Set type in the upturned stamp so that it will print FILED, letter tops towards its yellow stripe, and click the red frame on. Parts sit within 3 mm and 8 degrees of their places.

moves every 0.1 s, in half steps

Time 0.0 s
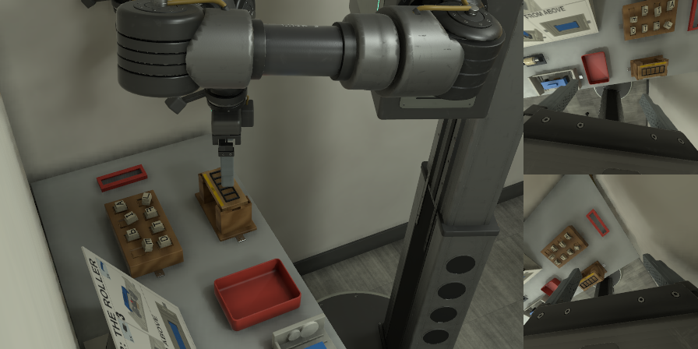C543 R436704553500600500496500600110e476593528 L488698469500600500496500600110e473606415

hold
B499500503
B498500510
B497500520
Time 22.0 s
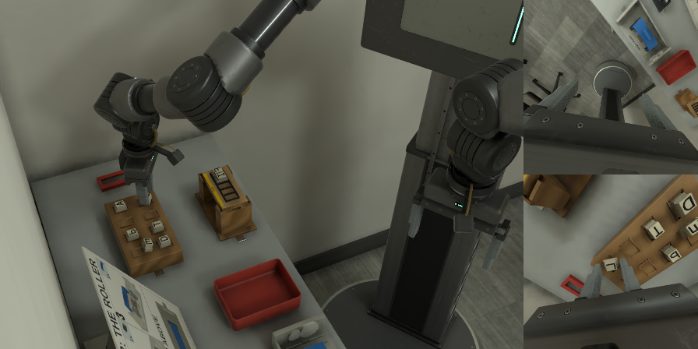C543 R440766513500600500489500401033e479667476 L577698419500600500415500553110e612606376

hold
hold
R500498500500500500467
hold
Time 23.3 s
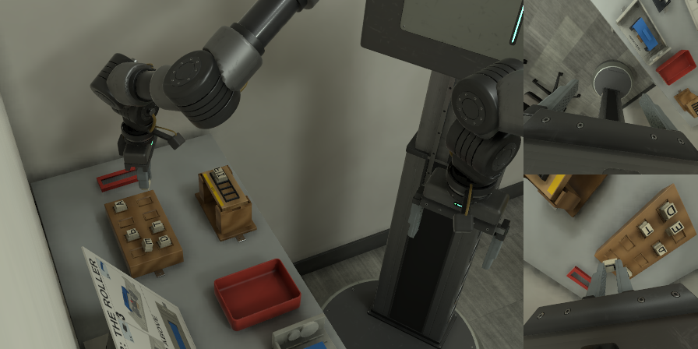C543 R441753514499600500495500400018e479662472 L577698419500600500415500553110e612606376

R542438500500442498500e493440469
R560466500500418498500e503458472
R573488503500402498500e520484472
R577498503500394500500e532506475
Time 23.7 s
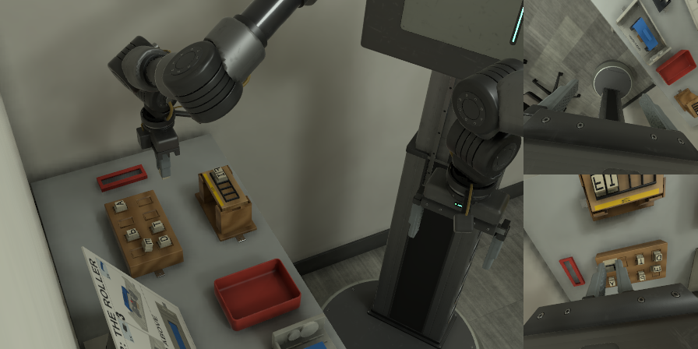C543 R453747514499600500550500413018e480654466 L577698419500600500415500553110e612606376

R579500503500392500500e528502477
R579500503502392498500e532508479
R579500503502392498500e534512481
R577500503500392498500e526506481
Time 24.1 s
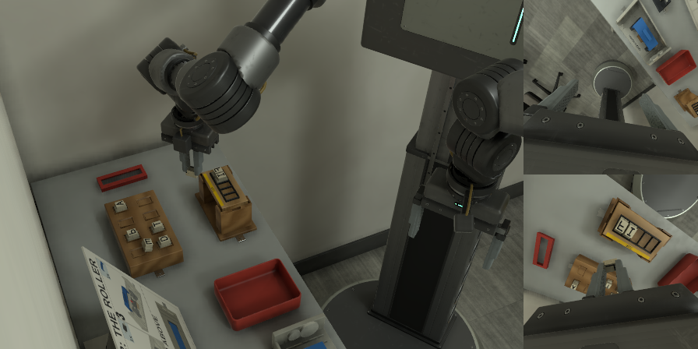C543 R469747515500600500596500470018e487656462 L577698419500600500415500553110e612606376

R577500503500394500500e527506485
R568500502500404500500e531512487
R562500502500416500500e533518489
R542500502500442498500e520514494
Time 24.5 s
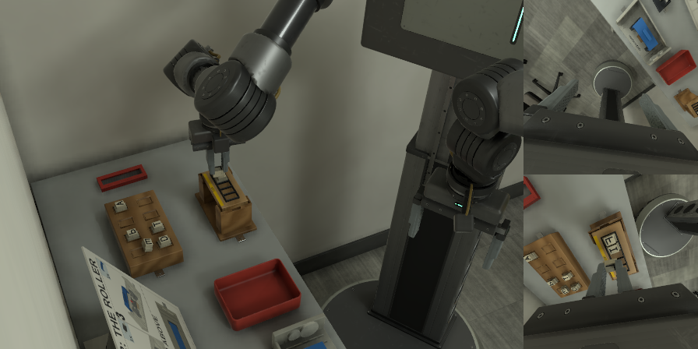C543 R482747515500600500595501532018e493658459 L577698419500600500415500553110e612606376

R524502502500466498500e514512495
R508512501500484500500e510510499
R502520502e512514501
R500530500500500500500
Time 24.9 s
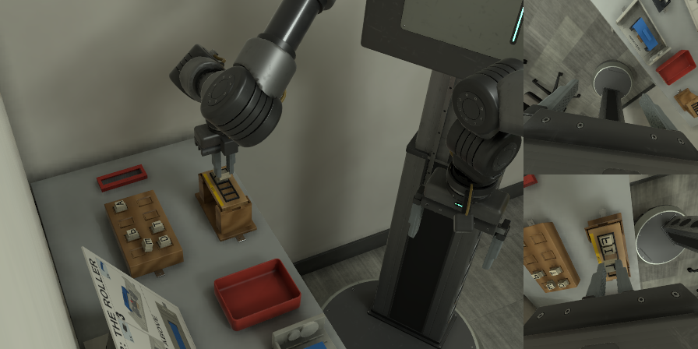C543 R484750515500600500591500542018e495660459 L577698419500600500415500553110e612606376

R500534498
R500524500
hold
R500500500
hold
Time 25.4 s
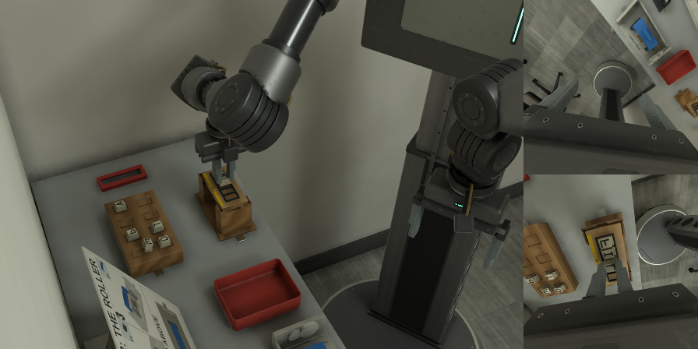C543 R484754515500600500591500541018e498664459 L577698419500600500415500553110e612606376

hold
R500502500
R500504502500502500500
R500508502
R500510502500502500500
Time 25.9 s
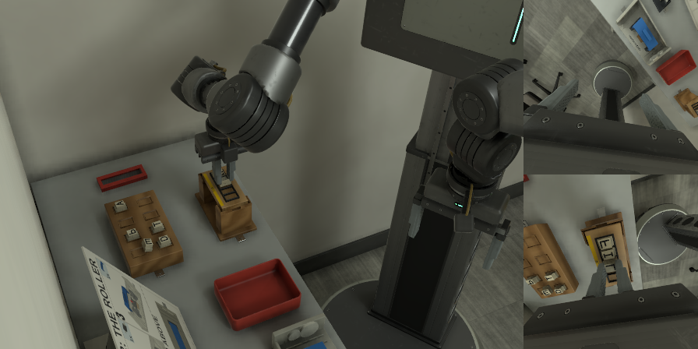C543 R484755515500600500591500541018e498664459 L577698419500600500415500553110e612606376

R500510502
R500510502
R500508500
hold
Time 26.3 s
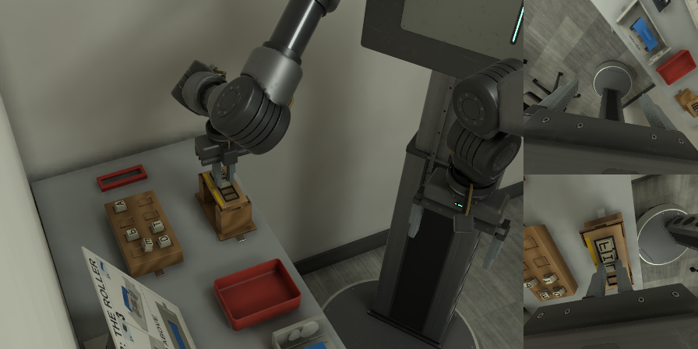C543 R484757516500600500592500540018e499666460 L577698419500600500415500553110e612606376

hold
R500500500500500500515
hold
hold
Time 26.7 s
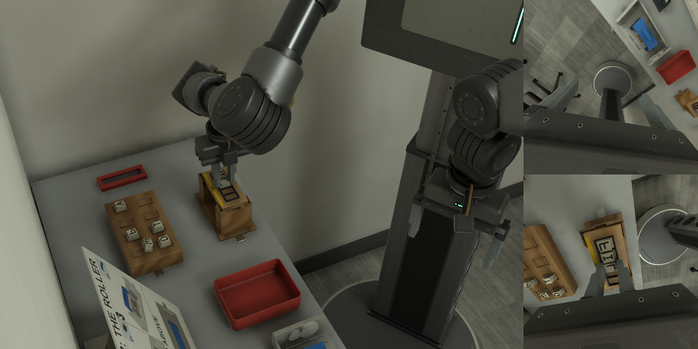C543 R484757516500600500592500540029e499666460 L577698419500600500415500553110e612606376

hold
hold
hold
R500486500
R500472500
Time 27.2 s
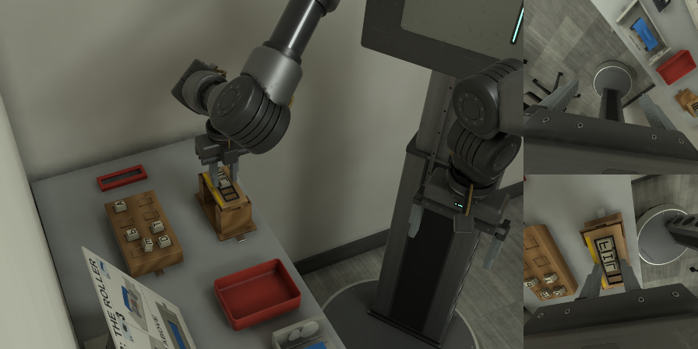C543 R484755516500600500592500540033e499665460 L577698419500600500415500553110e612606376

R498470496500498500500
R493480493500490500500
R476490478500472500500
R456496460500450500500
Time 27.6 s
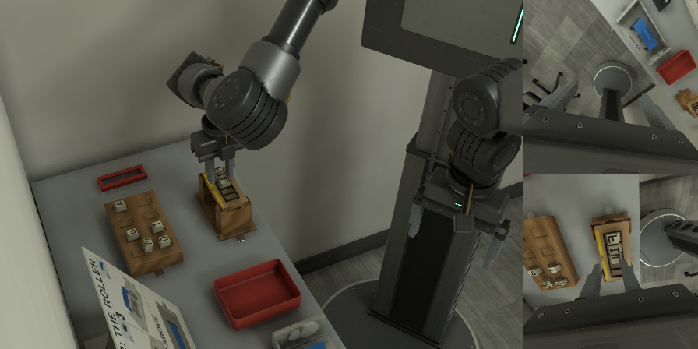C543 R481751513500600500586500552033e497661458 L577698419500600500415500553110e612606376

R434498440500426500500
R419500427500408500500
R410500420500400500500
R410500418500398500500e497484492
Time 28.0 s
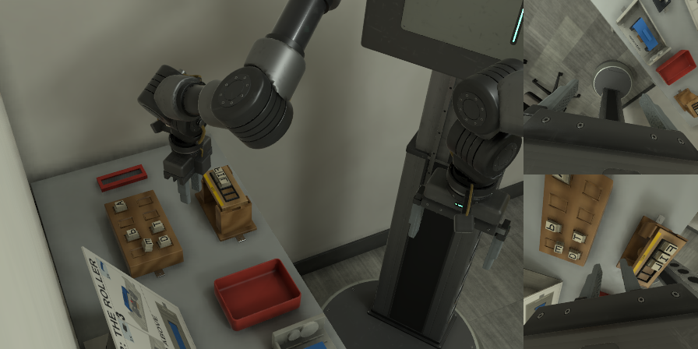C543 R465751498501600500539500592033e499658455 L577698419500600500415500553110e612606376

R410500418500398500500e490488499
R412506422500400502500e484496505
R425526433500414502500
R441546447500432502500
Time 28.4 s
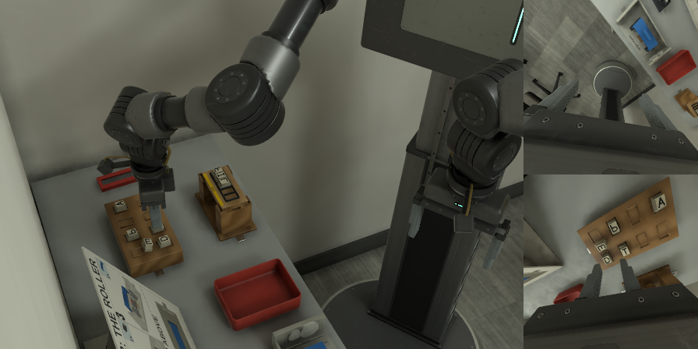C543 R449755483500600501476500597033e497657456 L577698419500600500415500553110e612606376

R465552467498458500500
R482544484498480500500
R496526496
R500510500
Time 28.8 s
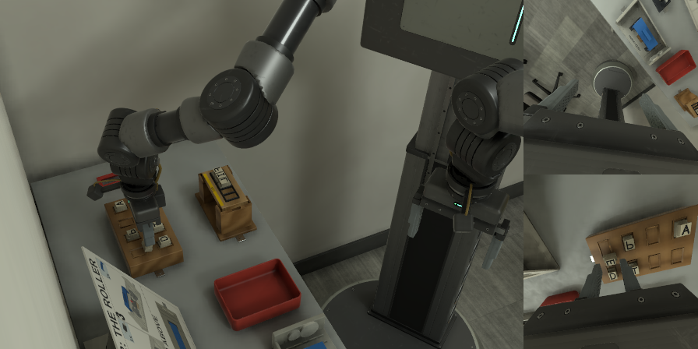C543 R445762480501600500463500593033e494662460 L577698419500600500415500553110e612606376

R502502502500500502500
hold
R500500500
R498502500496500504500
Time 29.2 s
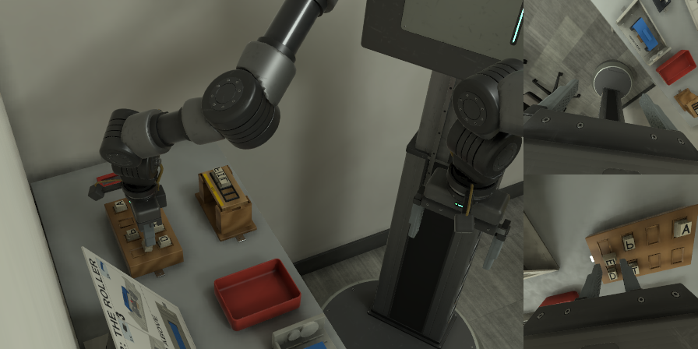C543 R445762480500600500462500593033e495663460 L577698419500600500415500553110e612606376

R498504500493500515500
R500508500490500525500
R500508498489498533500
R500510498487498533500
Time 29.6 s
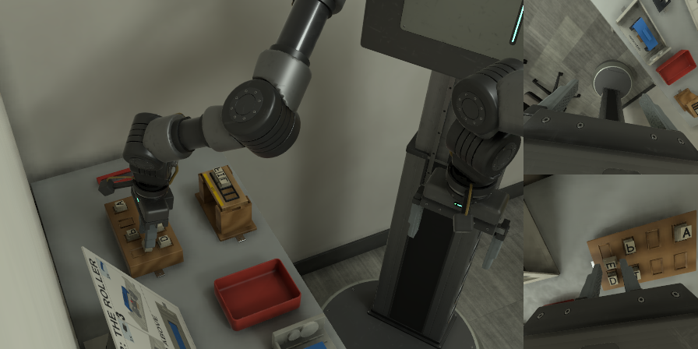C543 R445764480483598493462500592033e503665457 L577698419500600500415500553110e612606376

R500514500489498529500
R498516500492500521500
R498518500
R498512500
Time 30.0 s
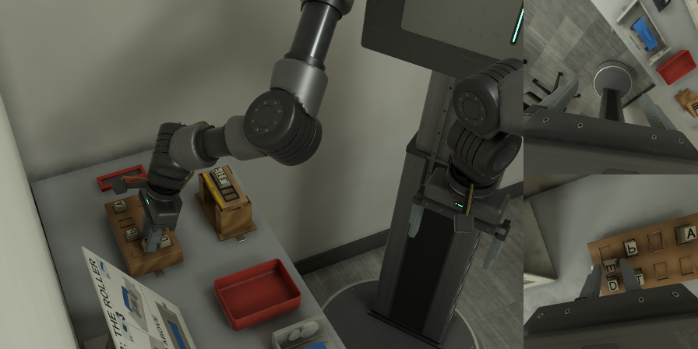C543 R445767479471595488461500592033e512669457 L577698419500600500415500553110e612606376

hold
hold
R502500500
R502500500500500500467
hold
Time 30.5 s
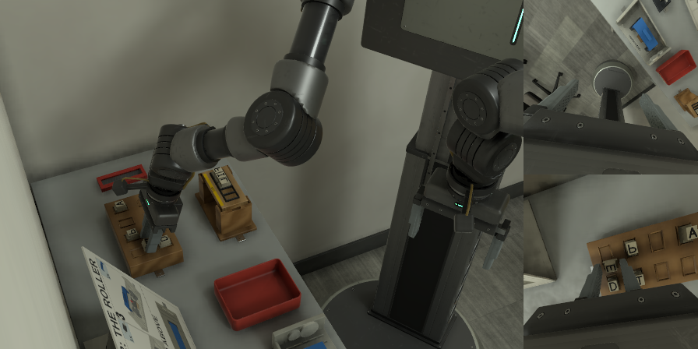C543 R445767479471595489461499592033e512670457 L577698419500600500415500553110e612606376

hold
hold
hold
hold
hold
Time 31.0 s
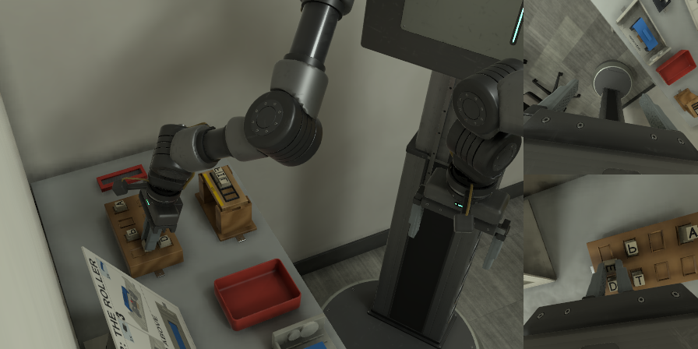C543 R445767480471595489461499592018e512670457 L577698419500600500415500553110e612606376

hold
R500484500e495486492
R500464502
R504434504500504500500
R513414511502514498500
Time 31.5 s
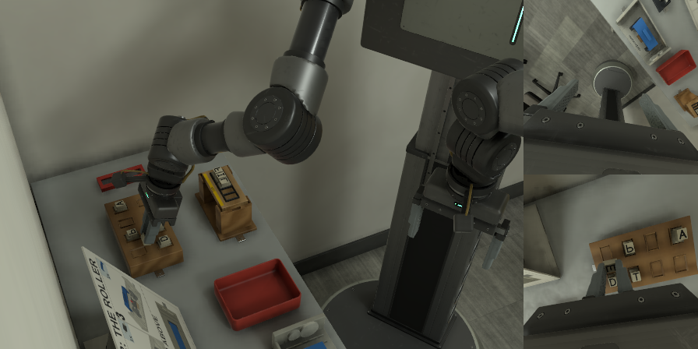C543 R445761480471595489462499593018e512666454 L577698419500600500415500553110e612606376

R535416529501538492500e503440466
R561436549503566486500e501440470
R589466570500592478500e500454478
R606488583498610476500e489470491
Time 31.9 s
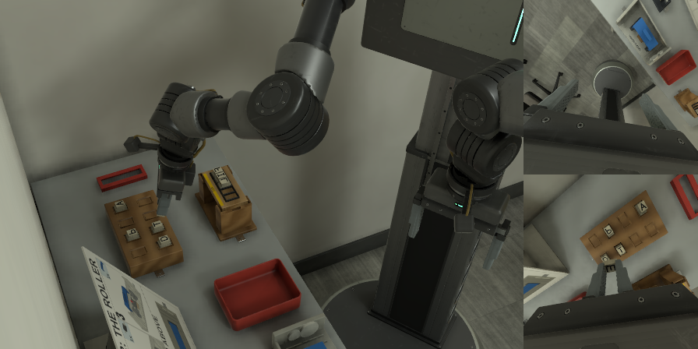C543 R456747489477597500502500600018e513655448 L577698419500600500415500553110e612606376

R612498586492618475500
R612502584490620477500
R603502575486610479500
R590502564487596485500
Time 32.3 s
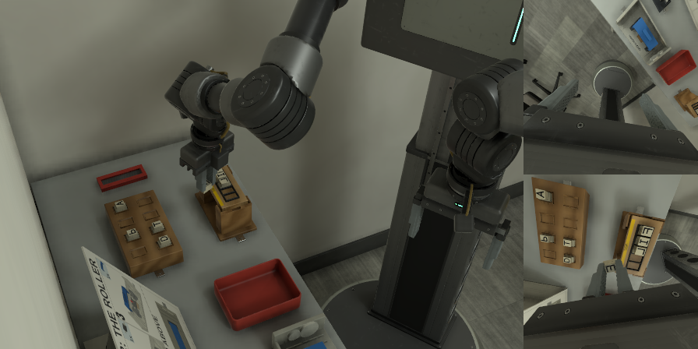C543 R477747505494600505572501569018e505654450 L577698419500600500415500553110e612606376

R562500542489568491500
R536502525493540495500
R515510511496516496500
R504522504
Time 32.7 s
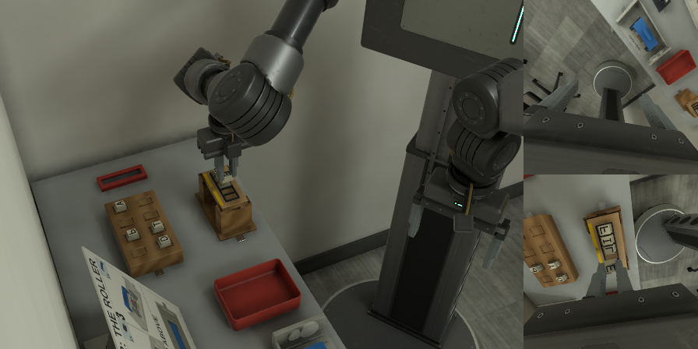C543 R486748511500600500591500542018e498657455 L577698419500600500415500553110e612606376

R502530500
R500534500
R500522500
hold
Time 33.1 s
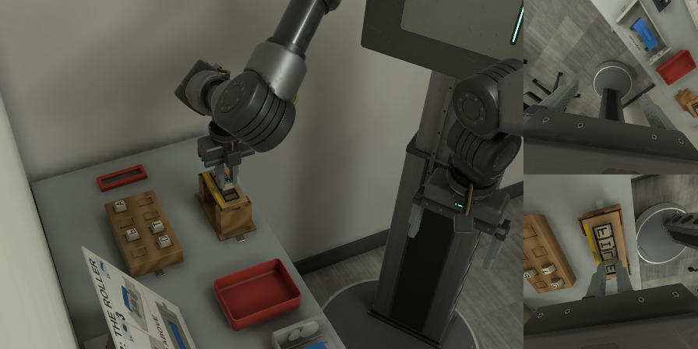C543 R486754511500600500591500542018e501661456 L577698419500600500415500553110e612606376

hold
R500500500
hold
R500502500
R500506500
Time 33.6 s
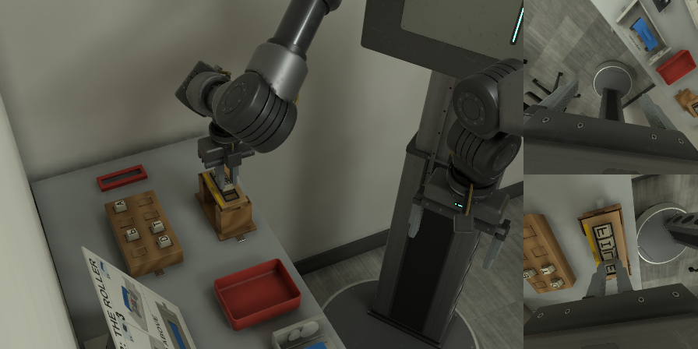C543 R486754511500600500591500542018e501661456 L577698419500600500415500553110e612606376

R500508500
R500510500
R500510502
R502510502e500504502
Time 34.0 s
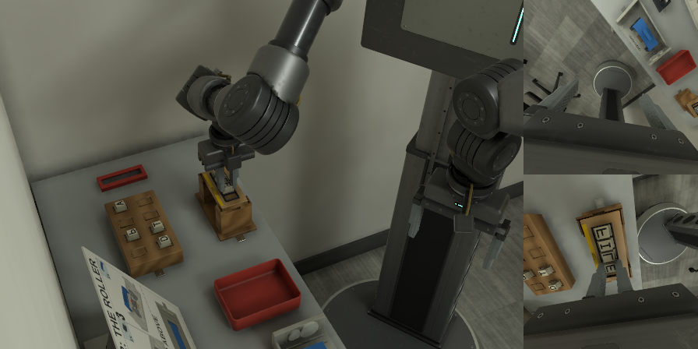C543 R486756511500600500591500542018e502662456 L577698419500600500415500553110e612606376

R500508500e498500500
hold
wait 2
R500502500500500500515
hold
